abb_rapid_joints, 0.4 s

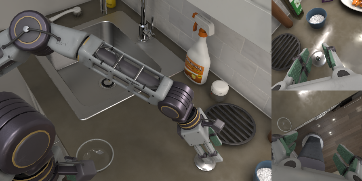R joints 136 11 -105 76 -46 97 -119, 506 41 1228, 0 0 -100, 0 -100 0, 112. L joints -57 145 36 69 117 -42 24, 816 368 990, 54 0 -84, 3 -100 2, 44. Torso joints 268. Camera 685 -127 1737, -13 67 -73, 98 19 0
T_ROB_R: MoveAbsJ [135.9,11.4,-105.3,76.0,-45.7,97.1,-118.7], vmax, fine, tool0;
T_ROB_R: g_MoveTo 111.9;
T_ROB_L: MoveAbsJ [-56.6,145.1,36.1,68.8,116.8,-41.7,23.5], vmax, fine, tool0;
T_ROB_L: g_MoveTo 44.2;
Set_torso [268.2];

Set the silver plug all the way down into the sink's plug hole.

T_ROB_R: MoveAbsJ [136.0,11.4,-105.3,76.1,-45.7,97.1,-118.7], vmax, fine, tool0;
T_ROB_L: MoveAbsJ [-59.2,144.6,35.5,68.9,115.7,-38.7,23.9], vmax, fine, tool0;
